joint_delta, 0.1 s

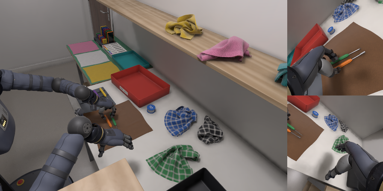R joints 71 69 -56 118 67 -80 41, 520 -301 952, 0 0 -100, 100 8 0, 96, tips 15 -12 123, 21 106 124, 4 106 125, -13 107 122, -28 104 102. L joints 61 12 -63 97 25 -100 68, 567 -1 843, 0 0 -100, -100 -9 0, 26, tips 16 -26 124, 23 -67 125, 6 -67 126, -10 -41 66, -22 -39 60. Torso joints 587. Base. Camera 429 -760 1588, 33 71 -62, 91 -42 1

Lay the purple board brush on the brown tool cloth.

R498500499501498502501500 L531521501518538486504501t500501500i500500500m500499500r500500499l500500500 T502
